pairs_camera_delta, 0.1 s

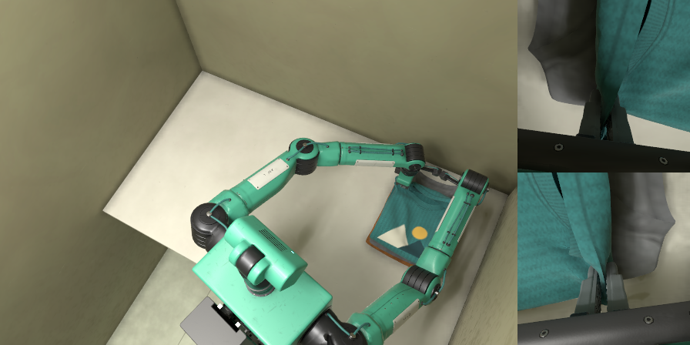R 716 118 1747, 14 41 90, 49 -82 29, 7. L 542 41 1813, 12 45 88, -49 80 -34, 7. Base. Camera 1792, -13 -43 -89

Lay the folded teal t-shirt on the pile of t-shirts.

R: position x=+6 y=-10 z=+5 rotation rx=+1.0 ry=+0.2 rz=-0.2 grip=+40 | L: position x=+6 y=-9 z=+5 rotation rx=+1.4 ry=+0.5 rz=-0.4 grip=+40 | base forward=+0 left=+0 turn_left=+0.0
